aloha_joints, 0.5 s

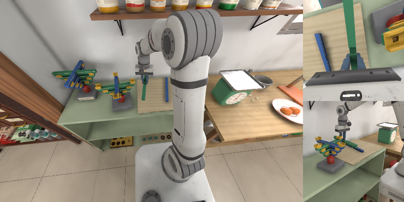R joints -15 19 102 0 58 23, 547 127 141, 1 0 -100, 14 99 0, 19. Torso joints 385. Base. Camera -1 142 610, 62 -7 -78, -11 -99 0
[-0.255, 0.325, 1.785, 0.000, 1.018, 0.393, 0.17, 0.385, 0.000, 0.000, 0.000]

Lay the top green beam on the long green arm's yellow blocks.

[-0.330, 0.124, 1.828, -0.001, 1.185, 0.838, 0.00, 0.385, 0.000, 0.000, 0.000]
